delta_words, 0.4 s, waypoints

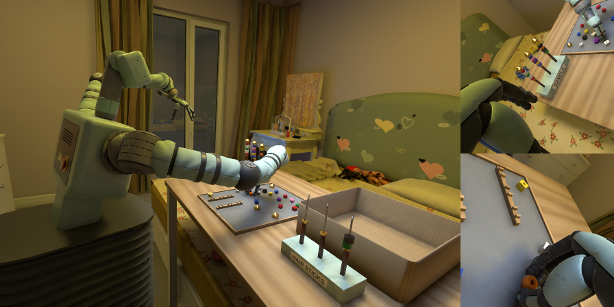R 110 408 990, 0 100 0, -90 0 44, 15, tips 13 24 105, 18 53 106, 3 51 106. L -239 132 1265, 0 100 0, -100 0 -4, 81, tips 13 10 103, 18 -89 104, 3 -90 105. Base. Camera 1209, 1 23 97, 100 -5 0

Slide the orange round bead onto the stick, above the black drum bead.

R right 1 up 15 tipright 1 close 15t500509497i499494498m501496499 L right 0 tipaway 0 B500500500
